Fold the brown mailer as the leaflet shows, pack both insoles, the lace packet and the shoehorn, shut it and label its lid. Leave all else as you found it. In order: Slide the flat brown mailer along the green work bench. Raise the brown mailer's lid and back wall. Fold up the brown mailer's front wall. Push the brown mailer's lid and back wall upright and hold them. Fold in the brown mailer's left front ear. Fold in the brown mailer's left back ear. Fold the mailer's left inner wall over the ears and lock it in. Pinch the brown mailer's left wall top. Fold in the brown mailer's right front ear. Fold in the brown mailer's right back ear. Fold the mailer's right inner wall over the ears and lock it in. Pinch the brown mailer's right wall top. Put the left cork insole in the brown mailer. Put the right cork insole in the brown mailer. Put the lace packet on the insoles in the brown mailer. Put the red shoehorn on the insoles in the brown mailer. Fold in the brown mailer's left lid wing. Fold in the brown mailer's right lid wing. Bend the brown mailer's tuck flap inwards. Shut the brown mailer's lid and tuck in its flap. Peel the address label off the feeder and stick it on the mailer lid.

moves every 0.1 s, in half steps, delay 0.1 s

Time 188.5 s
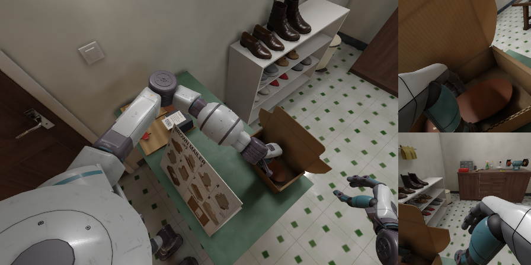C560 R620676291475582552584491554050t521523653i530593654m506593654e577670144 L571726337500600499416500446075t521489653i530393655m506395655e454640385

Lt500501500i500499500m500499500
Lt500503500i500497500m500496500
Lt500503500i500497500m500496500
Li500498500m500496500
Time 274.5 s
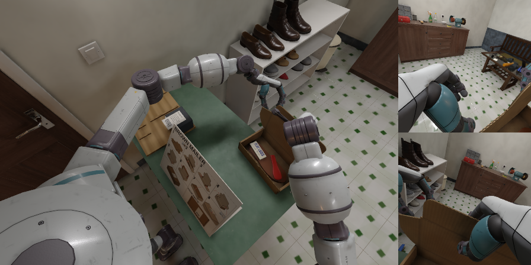C560 R588678352494598520585494552009t522542653i530572654m506570654e584668220 L580690395516574435404497472052t522478653i530406655m506406655e437642390

Rt500504500i500495500m500495500
Ri500495500m500497500
Rt499500500i500499500m500499500
Rt500509497i500495498m500497498
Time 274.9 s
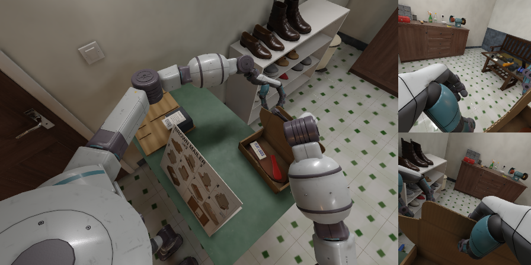C560 R588678352494598520585494552001t522545653i530566655m506566655e584668220 L580690395516574435404497472052t522478653i530406655m506406655e437642390

R500502500t502519493i499489495m500494496
Rt503526490i499485493m501491495
Rt503524490
Rt503524490i500485493m501491496
hold
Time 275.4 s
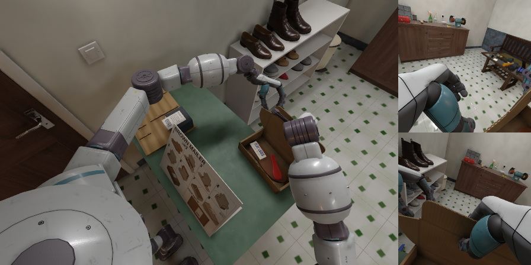C560 R588678352494598520585494552000t522547652i531565654m506565654e584669220 L580690395516574435404497472052t522478653i530406655m506406655e437642390

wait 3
R500502500
R501506502
R503512501
R504518502
R504520502
hold
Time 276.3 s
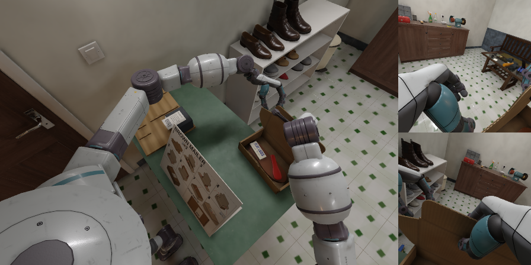C560 R589678352494598521585494552000t523547652i532564654m506565654e584669220 L580690395516574435404497472052t522478653i530406655m506406655e437642390

hold
L482498490493500497500
L460494475487500494500
L447492469480498491500e426516512
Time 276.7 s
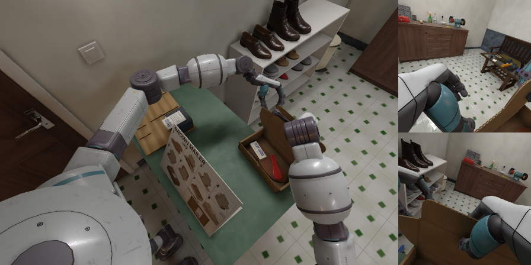C560 R589678352494598521585494552000t523547652i532565654m506565654e584669220 L578689393517572433404497472052t522478653i530406655m506406655e436642390

L451490464478496490500
L464496459472492491500
L477500453468490489500i500501500m500501500
L492502451468488489500t502504501
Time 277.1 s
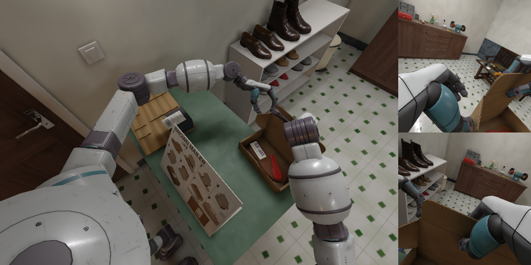C560 R589678352494598521585494552000t523547652i532564654m506564654e584669219 L569687385525559423405499468049t520475653i530406655m506406655e421646392

L502502452472488491500t502501501i500502500m500502500
L510502462480490493500t502499500i500501500
L512502474488492496500t502493499i500504499m500503499
L512502481493492497500t502485497i500509498m500505498
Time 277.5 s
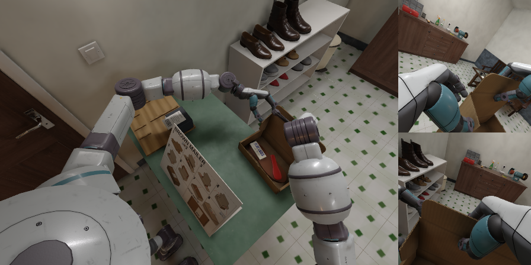C560 R589678352494598521585494552000t523547652i532565654m506565654e584669219 L569686376534544417408499462048t520476653i530407655m506408655e415653391

L512500486495492499500t502483497i500510498m500506498e496496500
L512500486495492499500t502479495i500512498m500507498e497492502
L513498487497492499500t502484496i500509498m500506499e498494501
L512500488499492498500t502491498i500508499m500505500e498496501
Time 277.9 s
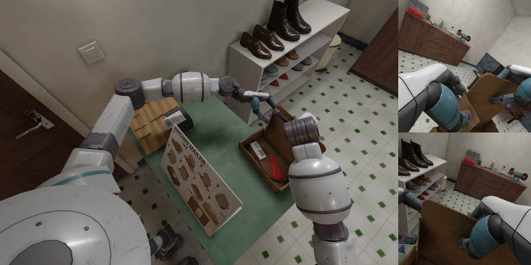C560 R589678352494598521585494552000t523547652i532565654m506565654e584669220 L571686373539541417410498457021t521458650i530418652m506415652e414653391

L512500488500494500500t501494499i500508499m500504500
L510500489500494500500t502493499i500509499m500504500
L512500488500494500500t502492499i500510498m500504500
L510500489500494500500t502491498i500511497m500505499
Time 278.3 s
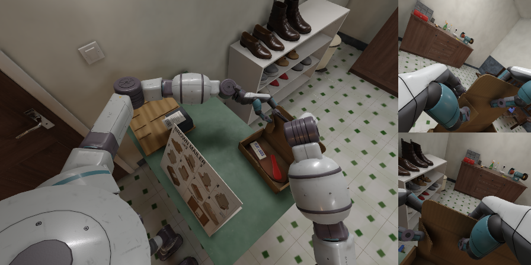C560 R589678352494598521585494552000t523547652i532564654m506564654e584669219 L573686371543541419412499452010t521453649i530423653m506421652e414651392

L510500489500494500500t502491498i500511497m500505499
L509500492t502491498i500512497m500505500
L509500492500496500500t502491497i500512496m500505499
L508500490t503489496i500513496m500505499
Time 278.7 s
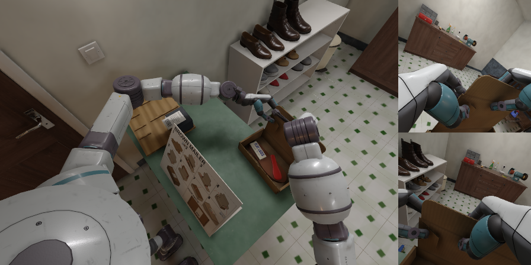C560 R589678352494598521585494552000t523547652i532564654m506564654e584669219 L574685371546540421414499449002t521449649i530427652m506426652e414650392

Lt503488496
Lm500505499
Lt503487496i499513496
hold
Lt503486495i499514495m501506498
hold
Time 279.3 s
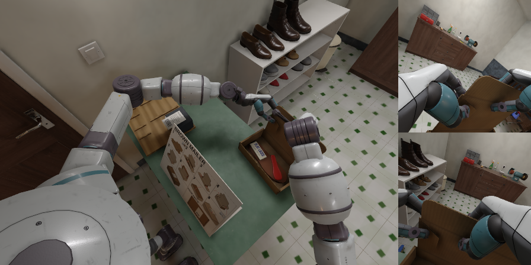C560 R589678352495598521585494552000t522547652i532564654m506564654e584669219 L575685371547540422415498448001t521449650i529428653m506427653e413649392

hold
L507504496t503491497i501510497m500504498
L505506501502504499500t502495499i501506498m500503499
L506508506502506499500t500498500i500502500m500501500
L504508511502508499500t499499500i499500500m500499500
L502510515500506500500t499499499i499499500
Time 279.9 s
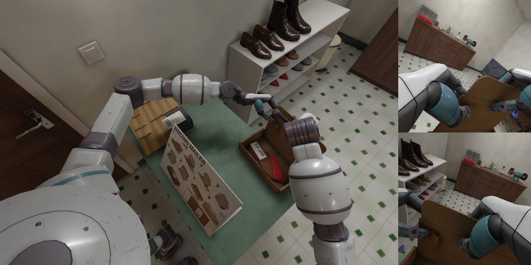C560 R589678352495598521585494552000t522547652i532564654m506565654e584669219 L575685371546541421414499449003t521451651i530428653m506428653e414651392

L500510516500506500500t499497499i500500499m501500500
L497508518500506500500t499497499m501500500
L493506520500508500500t499498499i500498500m500498500
L492504521500508500500t499501498i499495500m499495500
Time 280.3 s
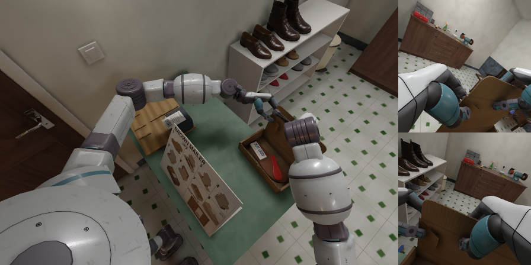C560 R589678352495598521585494552000t523547652i532565654m506565654e584669219 L575686373543541419412500453005t521453651i529428652m507427653e415654391

Rt502518494i498489495m500493497 L492502521500508500500t500501499i500497501m499498501
R498516501t501506498i499496499m500498499 L491504520500508500500t500504499i500495501m500496501
R497514499t500499500i501500500m500501500 L492504519500508500500t500505500i501496501
R496508498500500500500i501500500 L495504515501506502500t501512501i501492501m500493500
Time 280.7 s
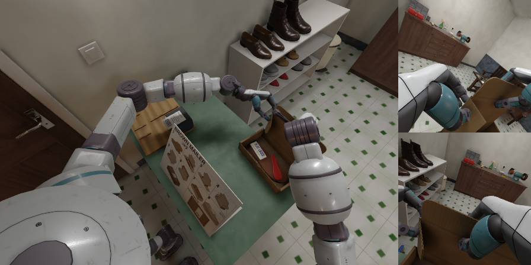C560 R589678352495598521585494552000t522547652i531565654m506565654e584669219 L572686376538540417409500458013t520457651i529423653m506423654e416656391

R498500497t500499500i500501500 L496502512501506502500t501508502i501495501m500496500
R499494494m500501500 L492498514501506502500t501508502i500493501m500494501
R500494493t500498500i500503500m500503500 L489496516503508501500
R507496484t500493500i500511500m500509500 L489488516511504503500t500506501i500493500m500494501
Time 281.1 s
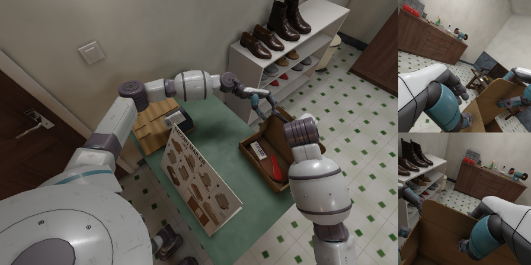C560 R589678351495598521585494552002t522545652i532567654m506567655e584669219 L571687379534541415407499462031t521467652i530415654m506417654e417656390

R515496475t499489501i499513500m500513500 L493480509517498506500t500508501i500492500m499492500
R525496460503500501500t499488501i499513500m500514500 L499466503526490508500t500510500i500490500m499490500
R529494450t499488500i499511500m500512500 L501458495532486511500t500511500i500489500m500489500
R531496447504500502500t500489500i499510500m500511500e512498442 L504454491537484511500t500511500i500489500m500489500
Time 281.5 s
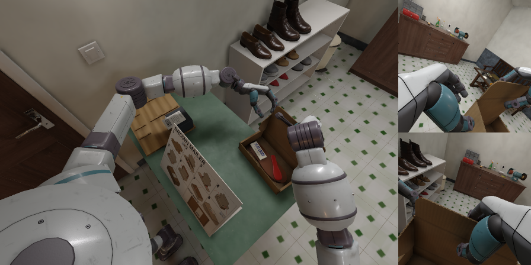C560 R591677347495598522585493552025t521535653i531580654m506580654e585669214 L569684382533551421408500461049t521476653i530405655m506407655e415650392

R531494447t500493500i499507500 L506458490538484512500t500510500i500491500m500491500
R535494446505500504500t500497500 L510464485538486512500i500496500
R536494443508498505500t500501500 L514468477539488514500t501500500i500502500m500501500
R539498437511498507500t500500501i500501500m500501500 L521476464537490515500t500498500i500504500m500502500e535402496
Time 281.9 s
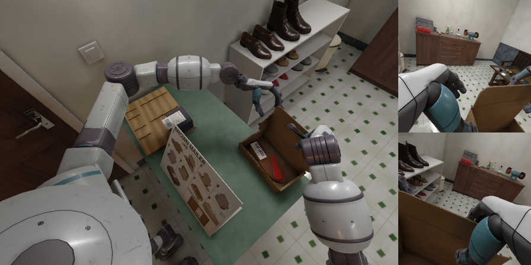C560 R598676336493597524585493552045t521525653i530590654m506590654e587669202 L570676381536571440412504452073t521488653i530394655m506396655e413631394

R541498431515498510500t500499500i500502500m500502500 L528484453536492518500t500497500i500501500e550410491
R545498427520500514500 L535494442536494521500t500496500i500502500m500504500e569424487
R549500426524498516500 L541500436536496521500t500496500i500505500m500505500e580436482
R552506431523496519500t500498500i500501500m500501500 L543506432533498520500t500496500m500505500e585448479
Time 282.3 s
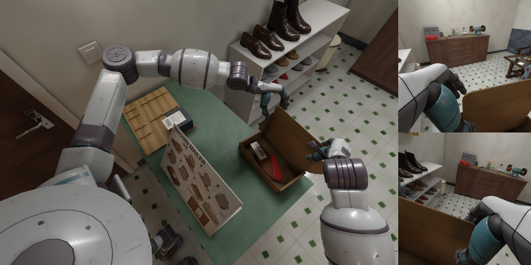C560 R605675324487593534585493552047t521524653i530592654m506592654e586672184 L575673373530587461415506448068t521486653i530397655m506398655e422613392

R556508438523492519500i500502500m500501500 L544508429529498518500t500496500i500505500m500505500e592460475
R561510450522488522500 L545510427522498513500t500496500i500505500m500506500e585470475
R566516458522486524500t500499500m500501500 L545514427515498510500t500495500i500506500m500506500e584480473
R570516470521482527500 L546512426511500507500t500493500i500505500m500506500e581488472
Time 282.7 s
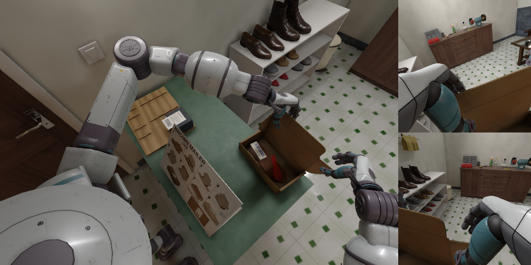C560 R616676311473585546583496556050t521523653i530594654m506593654e583674167 L583675360520596480415507448056t521481653i530404655m506405655e439605388

R572522480520480525500 L544514429t500496500i500506500m500506500e572490473
R570536505519482524500 L533512446504500502500t500496500i500506500e555496479
R563546532518484519500 L518508468t500496500
R537546557513486513500 L509502488t499500500i500501500
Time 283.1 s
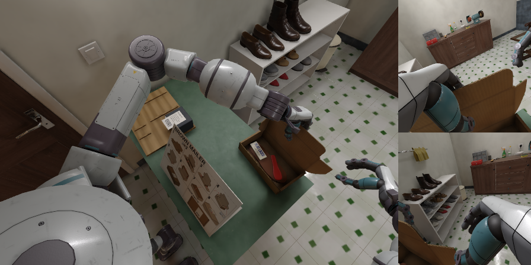C560 R629680307453571552575502566051t521522653i530594654m506594654e582677167 L591678347516598485415507448043t522475653i529411655m506413655e453603383

R510540567506490506500 Lt500495499i500504499m500502499
R479526571500494500500 Lt500498500i500501500m500500499
R464516561498498497500 Lm500499500
R471508538 Li500498500
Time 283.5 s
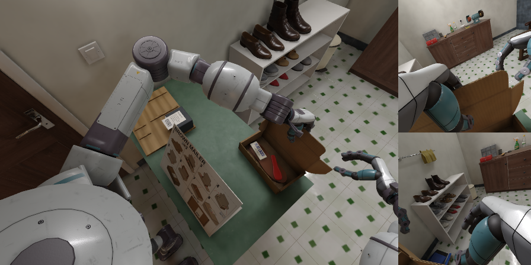C560 R632688320444565551569503572051t521522653i530594654m506594654e581682182 L592678346517598486415507448036t522471653i529415654m506414654e455603382

hold
R500500500499500498500
hold
L500500500
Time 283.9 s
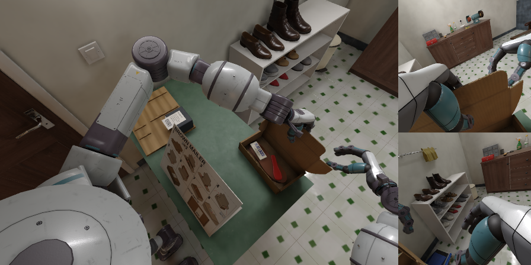C560 R629689325445566551569502572051t521522653i530594654m506594654e581683185 L592678345517598486415507448038t522471653i529413654m506413654e455603382

Lt500496500i500503500m500503500
Lt500494500i500504500m500505500
Li500504500m500505500
Lt500495500i500504500m500505500
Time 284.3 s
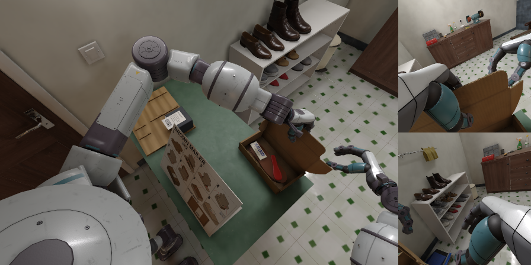C560 R629688325445567550569502573051t521522653i530594654m506594654e581683185 L592678345517598486415507448030t522467653i529416654m506417654e455603382

Lt500496500i500504500m500505500
Lt500496500i500504500m500505500
Lt500495500i500504500m500505500
Lt500495500i500504500m500505500
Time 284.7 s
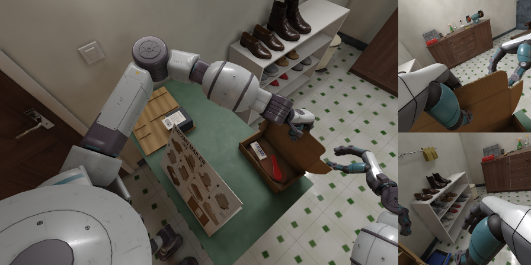C560 R629689325445567550569502573051t521522653i530594654m506594654e581683185 L592678345517598486415507448019t522462653i529421654m506423655e455603382

Lt499495500i500504500m500505500
Lt499495500i500504500m500505500
Lt500495500i500504500m500505500
Lt500495500i500504500m500505500
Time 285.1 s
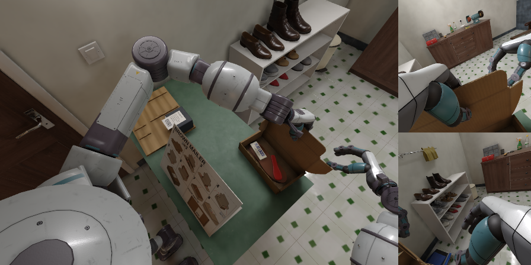C560 R629689325445567550569502573051t521522653i530594654m506594654e581683185 L592678345517598486415507448008t521456654i529426654m506429655e455603382

Lt500495500i500505500m500505500
Lt500500499i500505500m500504500
Lt500501499i500505500m500500499
Lt500498499m500502499
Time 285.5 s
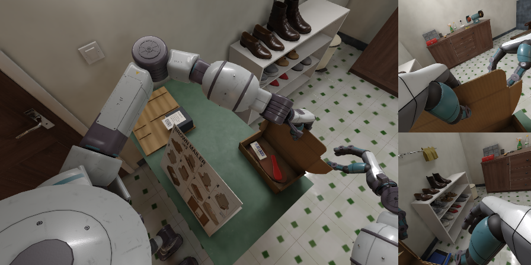C560 R629689325445567550569502573051t521522653i530594654m506594654e581683185 L592678345517598486415507448001t521454654i529432655m506433655e455603382

Lt501487497i500505498m500504498
Lt502477493i500510495m501507497
Lt503471489i500515493m501510496
Lt503473489m501510495
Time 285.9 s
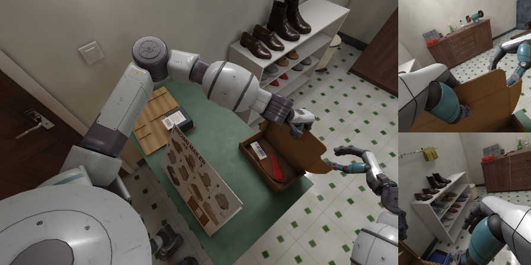C560 R629689325445567550569502573051t521522653i530594654m506594654e581683185 L592678345517598486415507448000t522451653i530433654m506433655e455603382

Li499516493
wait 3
L500500500
L499502498
L497508499502500499500
L495516499502500496500
L495520499
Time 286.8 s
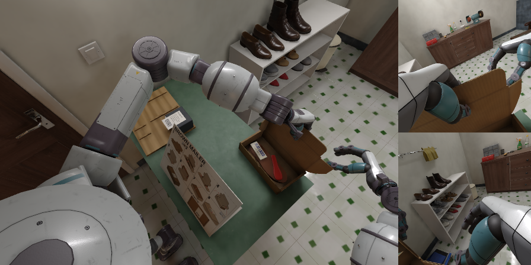C560 R629688325445567550569502573051t521522653i530594654m506594654e581683185 L592678345517598486415507448000t522451653i530433654m506434655e455603382

hold
hold
hold
R488502479505500501500
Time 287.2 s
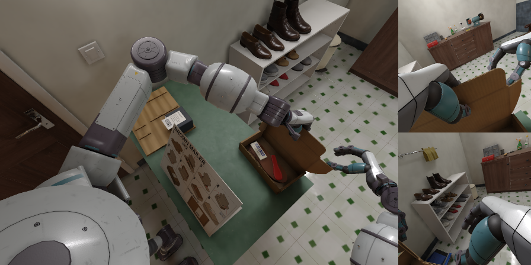C560 R629688324445567550569502573051t521522653i530594654m506594654e581683185 L592678345519597487415510448000t522450653i530433654m506433654e454604383

R472500456510500506500e487516435
R460500445514500508500
R453498453515500510500
R444500468513504511500
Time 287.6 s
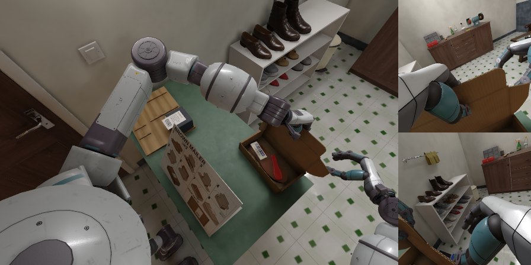C560 R624688318444562554569499572051t521522653i530594654m506594654e579685175 L592678345519597487415509448000t522450653i530433654m506434654e454604383

R440500485510506513500t501498500
R438498502511508514500
R441500519514510515500t501498501i500499500m500498500
R455502527514512512500t501501500m500499500
